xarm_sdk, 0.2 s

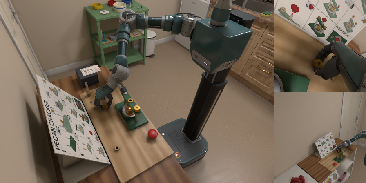R 607 -103 24, 0 0 -100, 100 -7 1, 25, tips 15 26 124, 24 66 125, 6 66 125, -10 41 66, -21 39 60. Base. Camera 728 528 746, -32 -64 -70, -90 44 2
arm.set_servo_cartesian([607.4, -103.2, 24.5, 179.7, 0.2, 86.2])
arm.set_gripper_position(222)
arm.move_thumb(14.8, 25.8, 124.2)
arm.move_index(23.7, 65.8, 125.0)
arm.move_middle(6.3, 65.9, 125.0)
arm.move_ring(-9.9, 40.5, 66.0)
arm.move_little(-21.5, 38.9, 59.6)
base.move(0.0, 0.0, 0.0)

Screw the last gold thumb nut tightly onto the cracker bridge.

arm.set_servo_cartesian([607.7, -103.4, 31.8, 179.7, 0.2, 86.4])
arm.set_gripper_position(80)
arm.move_thumb(15.7, 34.0, 122.7)
arm.move_index(23.6, 64.7, 124.8)
arm.move_middle(6.3, 62.2, 124.2)
arm.move_ring(-9.9, 40.5, 63.0)
arm.move_little(-20.4, 38.9, 56.6)
